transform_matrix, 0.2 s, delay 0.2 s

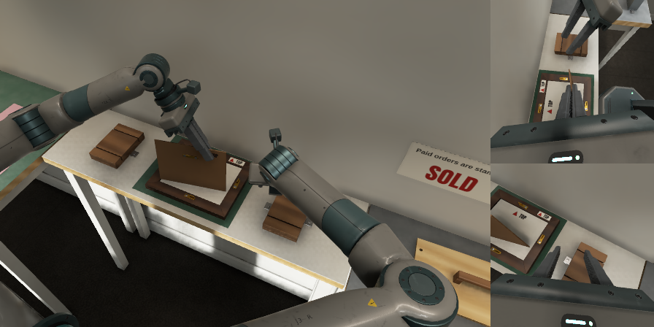R 682 -239 95, 47 18 -87, 35 -94 0, 60. L 652 -58 153, 1 -51 -86, -97 -21 12, 2. Base. Camera 89 -418 897, 59 27 -76, 43 -90 2
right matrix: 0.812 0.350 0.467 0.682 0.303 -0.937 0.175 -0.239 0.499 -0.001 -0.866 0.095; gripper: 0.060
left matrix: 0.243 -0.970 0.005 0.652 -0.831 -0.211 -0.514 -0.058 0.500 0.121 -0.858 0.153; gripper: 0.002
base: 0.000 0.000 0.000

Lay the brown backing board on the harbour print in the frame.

right matrix: 0.812 0.350 0.467 0.682 0.303 -0.937 0.176 -0.238 0.499 -0.001 -0.867 0.096; gripper: 0.001
left matrix: 0.130 -0.989 -0.064 0.631 -0.857 -0.080 -0.510 -0.061 0.499 0.121 -0.858 0.145; gripper: 0.000
